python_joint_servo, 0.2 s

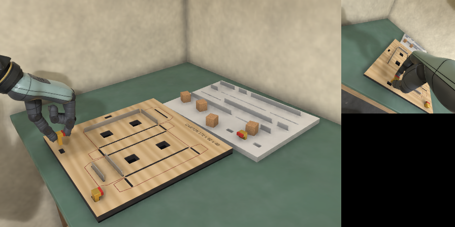R joints -19 -5 131 -18 -93 24, 490 94 69, 0 -1 -100, 98 -20 1, 3, tips 19 41 148, 21 73 150, 8 54 76, -14 52 67. Torso joints 623. Base. Camera 239 -535 447, 61 63 -48, 70 -71 -5
arm.servo_j([-0.340, -0.085, 2.281, -0.320, -1.617, 0.423])
arm.gripper.move(0.003)
arm.move_thumb(0.019, 0.041, 0.148)
arm.move_index(0.021, 0.073, 0.150)
arm.move_middle(0.008, 0.054, 0.076)
arm.move_ring(-0.014, 0.052, 0.067)
torso.move(0.623)
base.move(0.000, 0.000, 0.000)

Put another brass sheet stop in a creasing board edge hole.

arm.servo_j([-0.343, -0.107, 2.254, -0.315, -1.575, 0.442])
arm.gripper.move(0.000)
arm.move_thumb(0.020, 0.052, 0.145)
arm.move_index(0.023, 0.062, 0.147)
